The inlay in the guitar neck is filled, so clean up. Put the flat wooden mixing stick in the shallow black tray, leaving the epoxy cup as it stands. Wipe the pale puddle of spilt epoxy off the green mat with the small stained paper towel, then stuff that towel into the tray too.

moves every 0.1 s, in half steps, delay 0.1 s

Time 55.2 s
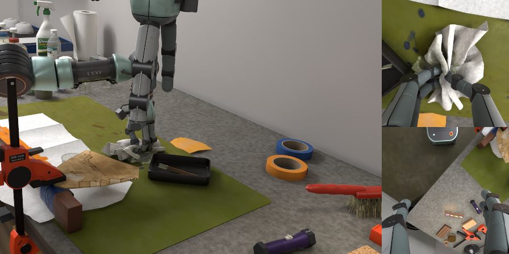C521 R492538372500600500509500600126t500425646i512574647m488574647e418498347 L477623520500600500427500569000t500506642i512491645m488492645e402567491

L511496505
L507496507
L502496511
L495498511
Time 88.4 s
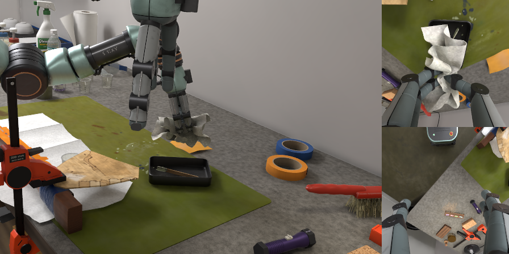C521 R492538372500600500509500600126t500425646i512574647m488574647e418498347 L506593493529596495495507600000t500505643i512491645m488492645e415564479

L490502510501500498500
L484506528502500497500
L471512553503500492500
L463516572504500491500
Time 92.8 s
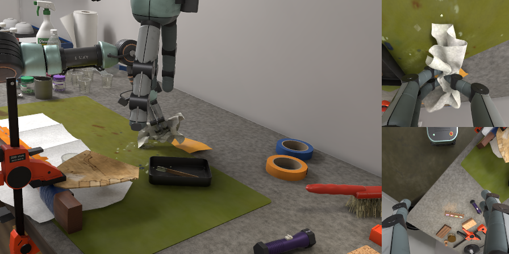C521 R492538372500600500509500600126t500425646i512574647m488574647e418498347 L492613537545589502495500600000t500505643i512491645m488492645e393563501

L512440462499500504500
L520458439497502508500
L530472417495502511500
L534478404495500511500
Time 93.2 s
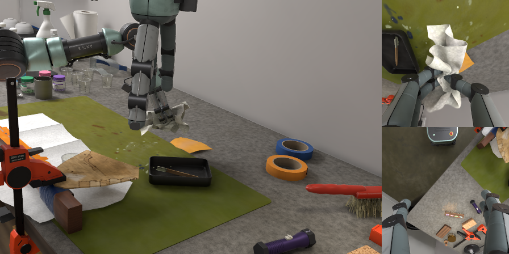C521 R492538372500600500509500600126t500425646i512574647m488574647e418498347 L495601528542591501495501600000t500505643i512491645m488492645e396561500

L536480398495500511500
L533482402495500511500
L532482403494500513500
L529484411495500511500
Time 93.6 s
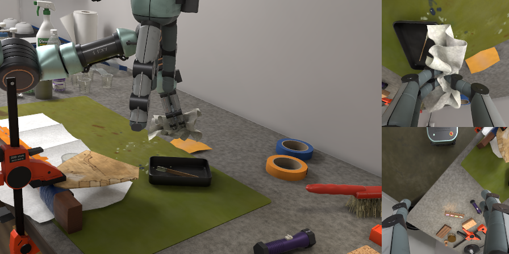C521 R492538372500600500509500600126t500425646i512574647m488574647e418498347 L502598511536593498495504600000t500505643i512491645m488492645e407564490

L523486431496502509500
L514490454
L503494478501500503500
hold
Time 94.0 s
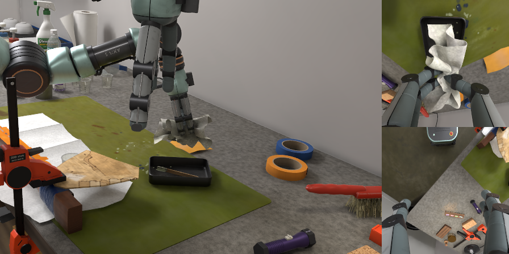C521 R492538372500600500509500600126t500425646i512574647m488574647e418498347 L507596496529596495496507600000t500505643i512491645m488492645e415562480

hold
hold
hold
L498498496
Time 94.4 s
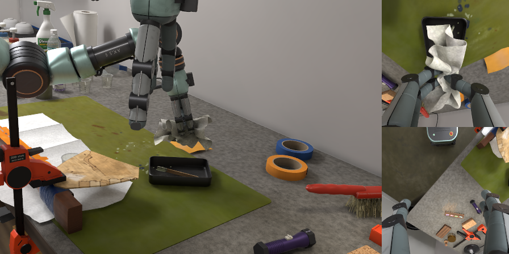C521 R492538373500600500509500600126t500425646i512574647m488574647e418498347 L507596496529596495495506600000t500505643i512491645m488492645e416563479

hold
hold
hold
hold
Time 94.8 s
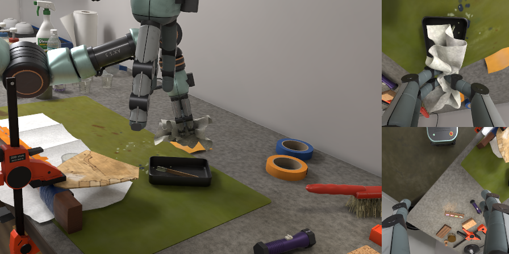C521 R492538372500600500509500600126t500425646i512574647m488574647e418498347 L507596495529596495495506600000t500505643i512491645m488492645e416563479

hold
hold
hold
hold
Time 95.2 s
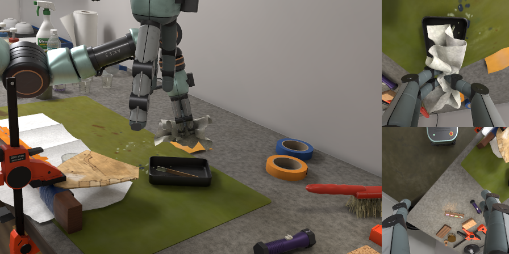C521 R492538372500600500509500600126t500425646i512574647m488574647e418498347 L507596496529596495495506600000t500505643i512491645m488492645e416563479

hold
hold
hold
hold
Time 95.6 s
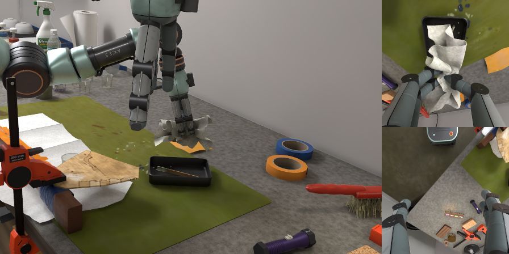C521 R492538372500600500509500600126t500425646i512574647m488574647e418498347 L507596496529596495495506600000t500505643i512491645m488492645e416563479

hold
hold
hold
hold
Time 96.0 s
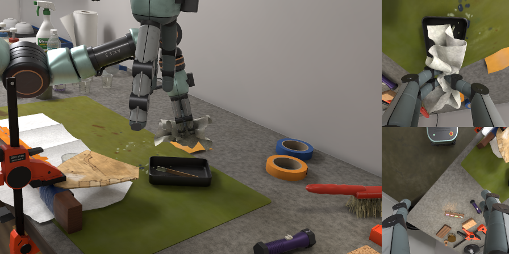C521 R492538372500600500509500600126t500425646i512574647m488574647e418498347 L507596496529596495495506600000t500505643i512491645m488492645e416563479

hold
hold
hold
hold
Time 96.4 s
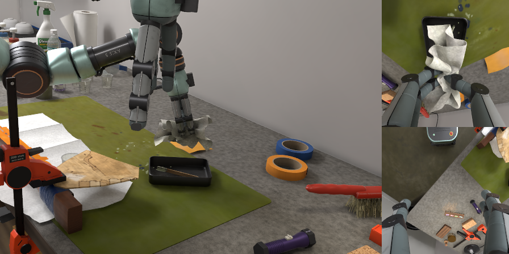C521 R492538372500600500509500600126t500425646i512574647m488574647e418498347 L507596496529596495495506600000t500505643i512491645m488492645e416563479

hold
hold
hold
L497502498
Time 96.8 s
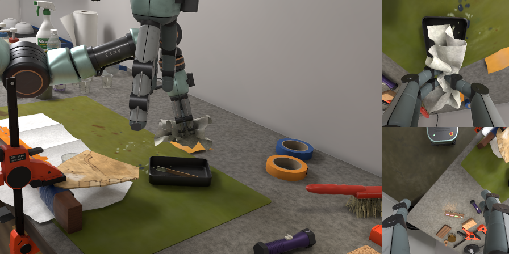C521 R492538372500600500509500600126t500425646i512574647m488574647e418498347 L507596496529596495495506600000t500505643i512491645m488492645e416563479

L497508498
L497516498499500502500
L498524496501500503500
L498534496502500504500
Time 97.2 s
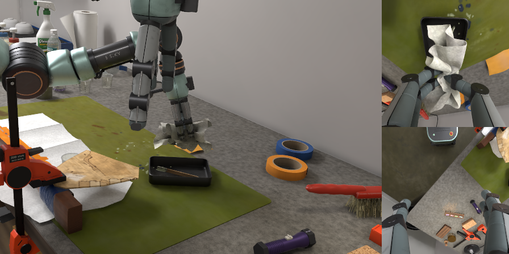C521 R492538372500600500509500600126t500425646i512574647m488574647e418498347 L507599496528596495495507600000t500505643i512491645m488492645e416563479

L496542495501500506500
L496544495501500506500
L497544493
L498544496502500504500
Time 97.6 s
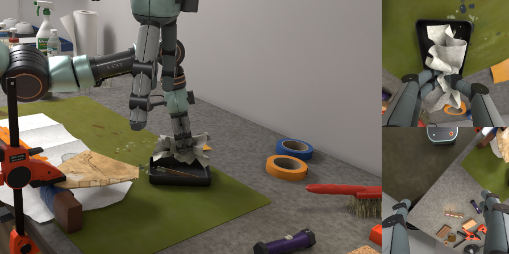C521 R492538372500600500509500600126t500425646i512574647m488574647e418498347 L507608495525597496495506600000t500505643i512491645m488492645e416564477

L496544495501500506500
L499536494
L498530496501500503500t500481489i500517492
L497520498t500490494i500510495m500509495
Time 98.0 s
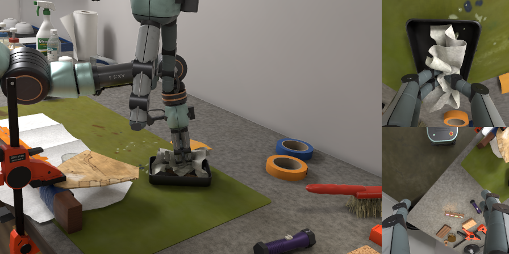C521 R492538372500600500509500600126t500425646i512574647m488574647e418498347 L507617494522598496495505600000t500505643i512491645m488492645e418565474

L495512497t500507500i500495499m500494499
Lt500519502i500485501m500484501
Lt500521503i500483502m500482502
Lm500488502
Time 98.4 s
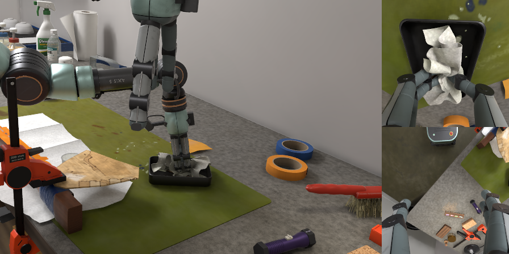C521 R492538373500600500509500600126t500425646i512574647m488574647e418498347 L507619494521598496495505600016t500516644i512484645m488483645e418565473

Lt500506501i500495501
hold
hold
hold
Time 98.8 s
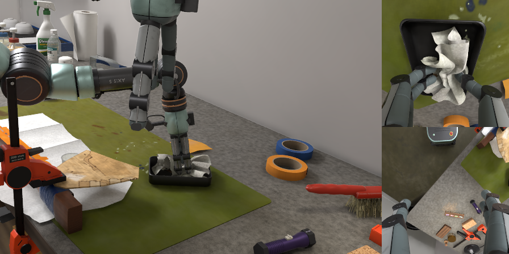C521 R492538372500600500509500600126t500425646i512574647m488574647e418498347 L507619494521598496495505600033t500526645i512475647m488476647e418565473

hold
L497492498
L496486499
L493476500
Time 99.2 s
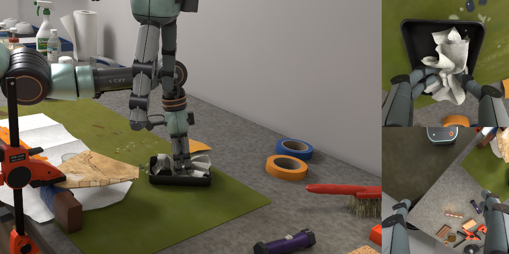C521 R492538372500600500509500600126t500425646i512574647m488574647e418498347 L507619494521598496495505600033t500526645i512475647m488476647e418565473

L489468498
L489456498
L491444499499500497500
L496434499499500494500
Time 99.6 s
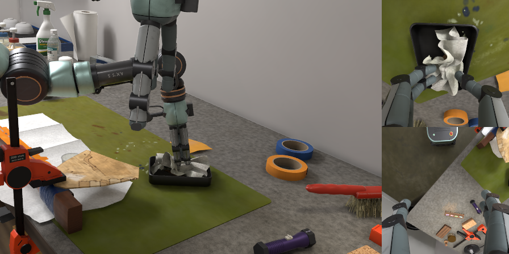C521 R492538373500600500509500600126t500425646i512574647m488574647e418498347 L506612494521598496495505600033t500526645i512475647m488476647e417565475

L498432499497500493500
L501434498498500492500
L502440497498500492500
L501458496499500494500
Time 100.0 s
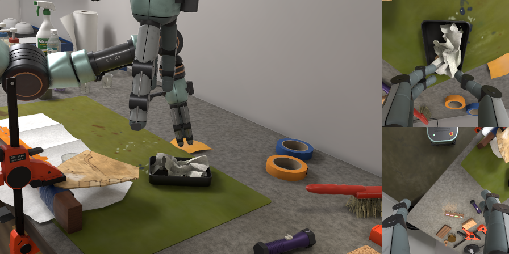C521 R492538372500600500509500600126t500425646i512574647m488574647e418498347 L506600495526597495495506600033t500526645i512475647m488476647e416564478

L499470497499500494500
L498484499
hold
hold
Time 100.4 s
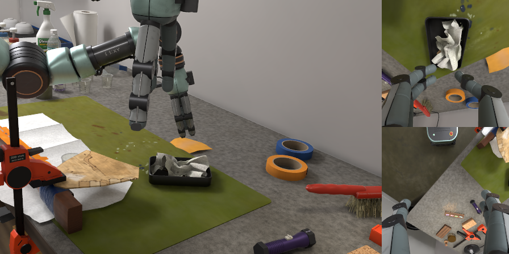C521 R492538372500600500509500600126t500425646i512574647m488574647e418498347 L507594494529595495495507600033t500526645i512475647m488476647e416563479

L497498498
hold
hold
hold
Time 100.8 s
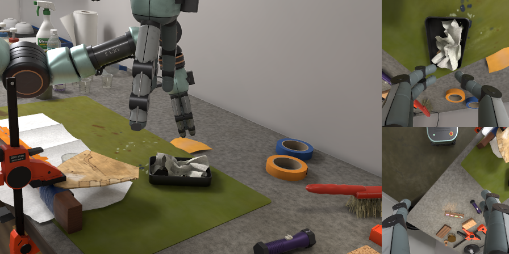C521 R492538372500600500509500600126t500425646i512574647m488574647e418498347 L507594494529596495495507600033t500526645i512475647m488476647e416563479

hold
hold
hold
hold
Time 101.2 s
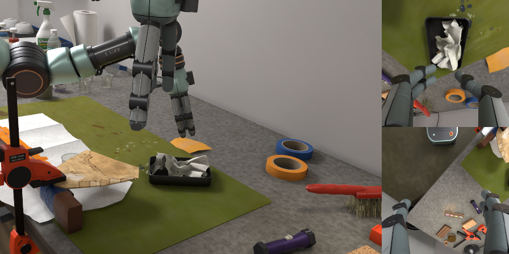C521 R492538372500600500509500600126t500425646i512574647m488574647e418498347 L507594494529596495495507600033t500526645i512475647m488476647e416563479

hold
hold
hold
hold
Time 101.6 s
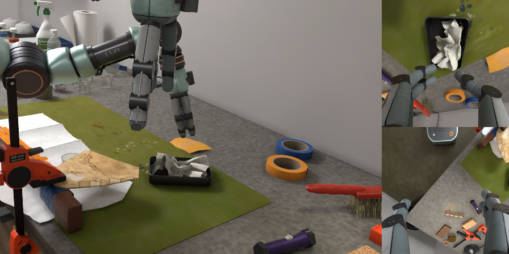C521 R492538372500600500509500600126t500425646i512574647m488574647e418498347 L507594494529596495495507600033t500526645i512475647m488476647e416563479

hold
hold
hold
hold
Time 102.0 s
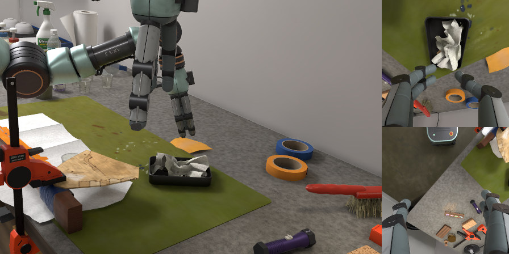C521 R492538372500600500509500600126t500425646i512574647m488574647e418498347 L507594494529596495495507600033t500526645i512475647m488476647e416563479

done
